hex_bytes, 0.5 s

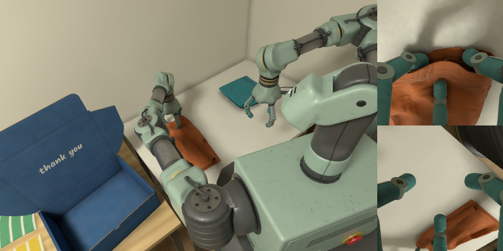R 206 606 622, 0 100 0, -74 0 -68, 68, tips 0 -42 147, 36 21 147, -36 21 147. L -156 769 785, 4 100 -5, 48 2 88, 43, tips 0 39 147, 22 -12 147, -22 -12 146. Base. Camera 785, -8 71 70, 99 11 0

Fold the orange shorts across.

80080080080080080085B8008008008008008008008008007D97E87FD800800800D858007487E277E8497C987A84C7C2800800800
